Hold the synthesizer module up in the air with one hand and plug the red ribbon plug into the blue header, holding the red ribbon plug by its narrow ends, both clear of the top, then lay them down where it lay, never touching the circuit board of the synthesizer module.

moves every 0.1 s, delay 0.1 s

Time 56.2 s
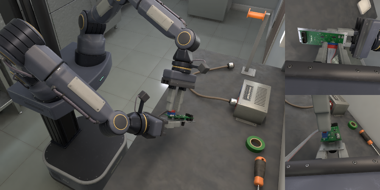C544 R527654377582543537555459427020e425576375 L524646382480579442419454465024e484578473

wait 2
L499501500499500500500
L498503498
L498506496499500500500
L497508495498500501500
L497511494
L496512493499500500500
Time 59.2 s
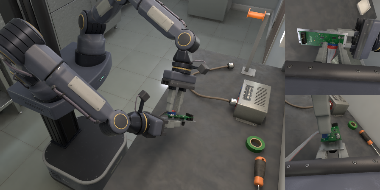C544 R528654377582543537554459427020e425575375 L524646382480578441419453466024e485579473

R499499500500500499532
hold
hold
R499499502500499500500
hold
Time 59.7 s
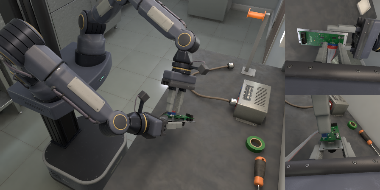C544 R527654376582543537554458427046e424576374 L524647382480578441419453466024e485579473

hold
hold
R499498501498501502500
R497497500497503504500
R495496500495504507500
R494496500492506510500
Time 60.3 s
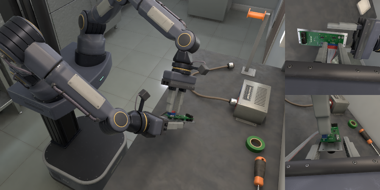C544 R527654376582546535555458427052e424574376 L524647382480578441419453466024e485579473

R493494500490507511500 L500499501
R492494499490507512500
R492494498490507512500
R492493498491508512500
R492493498491508512500
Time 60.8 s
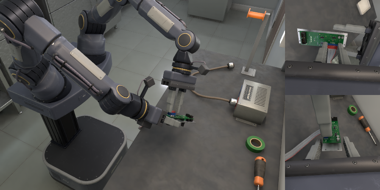C544 R523652375573566517555458428052e423564389 L524647382480578441419453466024e485579473

R492493499491507511500
R494495499493505508500
R496497500495503506500
R498498500 L499499501
hold
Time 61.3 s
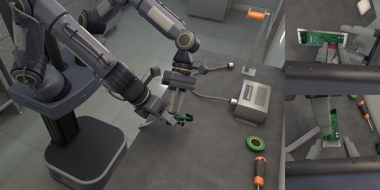C544 R520649374562579500554457428052e426559405 L524647382480578441419453466024e485579473

hold
R499499501500500500460
R499500501500500500460
R499500501500500500460
R499499501500500500460
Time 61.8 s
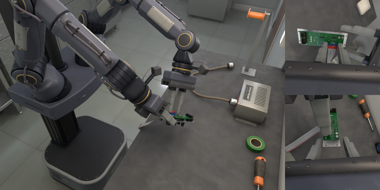C544 R520649374561579499554457428044e426558406 L524647382480578441419453466024e485579473

R499498501500500500490
R500499501500500500490
R500499501500500500490
hold
hold
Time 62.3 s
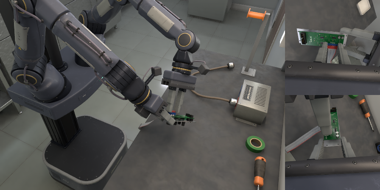C544 R520649374561579499554457428039e426558406 L524647382480578441419453466024e485579473

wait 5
R500499502
hold
hold
hold
L499499501500500500516
hold
hold
R499499501
hold
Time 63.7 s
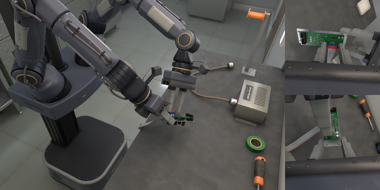C544 R520649374561579499554457428039e427558406 L524647382480578441419453466036e485579473

hold
L500496503
L502491508
L504482517
L507474527
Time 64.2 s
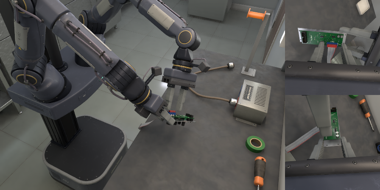C544 R520649374561579499554457428039e426558406 L525644384480578441419453466040e485578474

R499498502500501499500 L508470536
R500498502 L508470543
R501499503501503498500 L508472547
R502499505502507497500 L509473547
R504499509503511495500 L508474546
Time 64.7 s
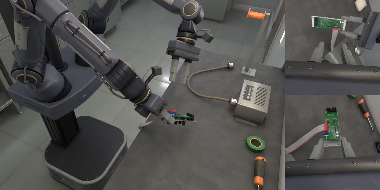C544 R520649375562578498551457425039e426558406 L529629404480578440419453466040e483568488

R505498511504514493500 L507476544
R506499512505516492500 L506479537
R506499512505517491500 L504485527
R506500512505517492500 L502492515
R505499511505517492500 L500496506
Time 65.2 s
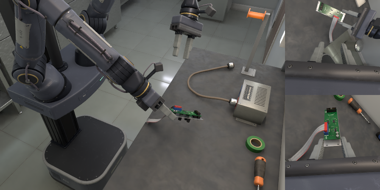C544 R523649380569571487526459413039e426557409 L533620422480578440419453466040e480561501

R505499511505517492500
R505499512505516492500
R505499511505516492500 L499500500
R504499511505516492500
R504499512505516491500
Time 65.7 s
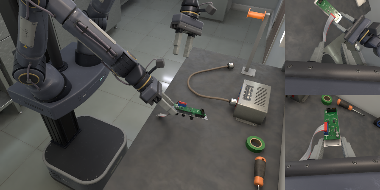C544 R527649386572562469488467406039e429558413 L533619424480578441419453466040e480561502

R504499512505516492500
R505499511505517492500
R505499512505517492500
R504500511505516492500
R503500511505516492500
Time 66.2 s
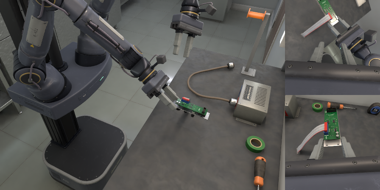C544 R530649392569555453456480413039e434560419 L533619424480578441419453466040e480561502

R503499511505516492500
R503500512505517492500
R502504511504515492500
R500511509503513493500
R495522507503509495500
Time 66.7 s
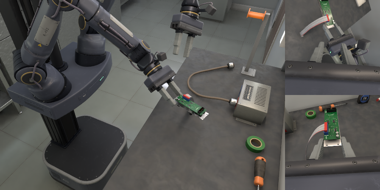C544 R531650397561551439432494427039e441564427 L533619424480578441419453466040e480561502

R490533504502505498500
R485538498
R482535492
R480527488
R480521485
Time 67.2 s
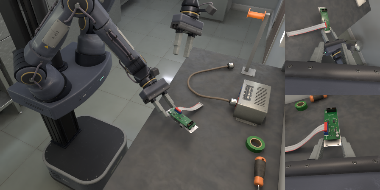C544 R525668397557551436425499433039e450571432 L533619424480578441419453466040e480561502

R482515486
R487511489
R492505494e503504501
hold
hold
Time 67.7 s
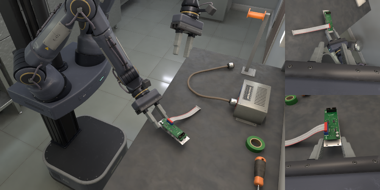C544 R519675392557551436426499433039e453573430 L533619424480578441419453466040e480561502

R499499500
hold
hold
hold
R499499499
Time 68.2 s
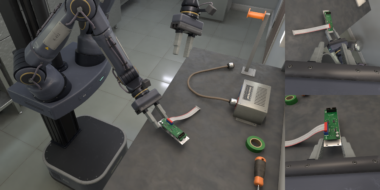C544 R519675392557551436425499433039e453573430 L533619424480578441419453466040e480561502

L498499500
R499499499
hold
hold
hold
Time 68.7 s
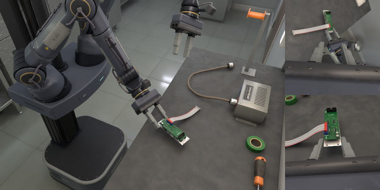C544 R519675391557551436425499433039e453573430 L533619424480578441419453466040e480561502

hold
R499501500499500499500
R499503500
R498507500500500499500
R498508500500500498500
R498509500
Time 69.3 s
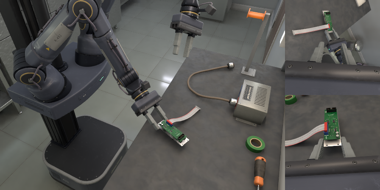C544 R518677391558550435425500433039e454575430 L533619424480578441419453466040e480561502

R499507500
R499505500
R499504500
R499503500
hold
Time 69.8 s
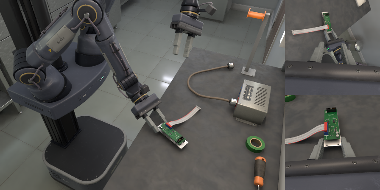C544 R518681391558549435425500433039e457578430 L533619424480578441419453466040e480561502

hold
hold
hold
R499499500499500500521
hold
hold
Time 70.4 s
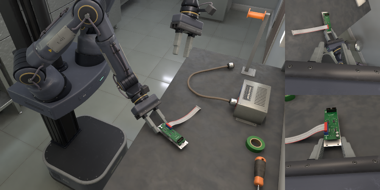C544 R518681391558549435425500433039e457578430 L533619424480578441419453466040e480561502

hold
hold
hold
R498499502
R495496504
R492489508
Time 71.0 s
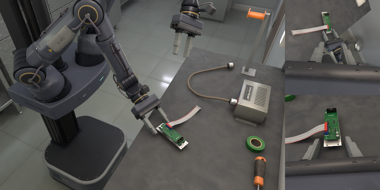C544 R518681391558549435425500433060e457578431 L533619424480578441419453466040e480561502

R489482512
R488474514
R488465512
R489459511
R490458510e465473500
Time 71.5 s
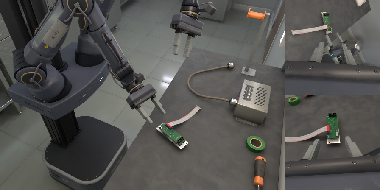C544 R513670397558549435426500433060e448569432 L533619424480578441419453466040e480561502

R492463508
R494474505
R496484503
hold
hold
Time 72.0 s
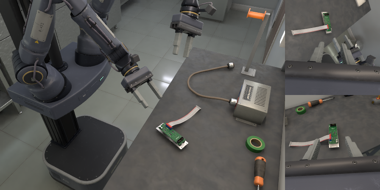C544 R510654401558549435426500433060e434559431 L533619424480578441419453466040e480561502

hold
hold
hold
hold
hold
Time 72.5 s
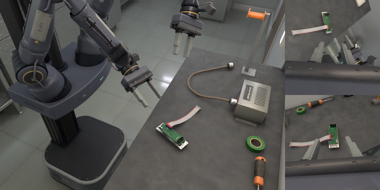C544 R510653401558549435425500433060e434559431 L533619424480578441419453466040e480561502

hold
hold
hold
hold
hold
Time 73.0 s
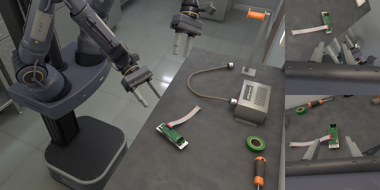C544 R510654401558549435425500433060e434559431 L533619424480578441419453466040e480561502

done
